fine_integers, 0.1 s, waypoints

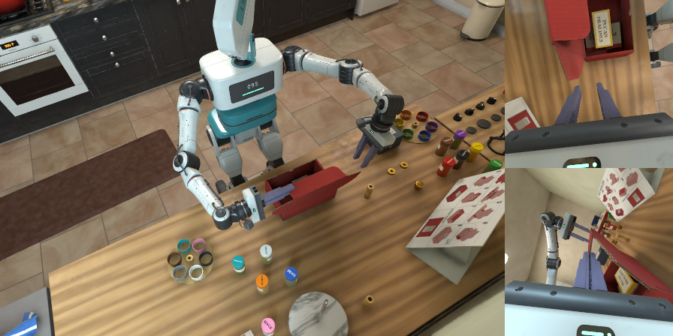R 612 -77 215, 1 100 1, 24 1 -97, 2. L 614 220 201, -1 -20 -98, -100 0 1, 36. Base. Camera 1149 -398 1166, -57 20 -80, 42 90 -7
61200,-7659,21506,-15550,-1797,-1928,186,61395,21986,20107,21074,-21088,2032,3566,0,0,0

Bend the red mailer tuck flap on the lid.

59046,-7634,24541,-15540,2474,2425,3586,61429,21956,20028,20951,-21254,1951,3566,-15,17,0
